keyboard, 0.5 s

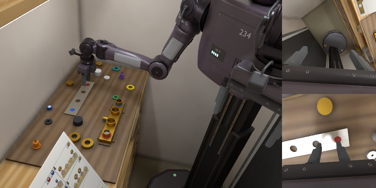R -209 746 1039, -8 100 3, 29 0 96, 37. L 252 327 357, 0 100 0, -70 0 72, 110. Base. Camera 809, 7 61 79, 99 -11 0

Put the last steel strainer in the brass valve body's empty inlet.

R> d1 L> d1 s1 B -14 -64 0.0
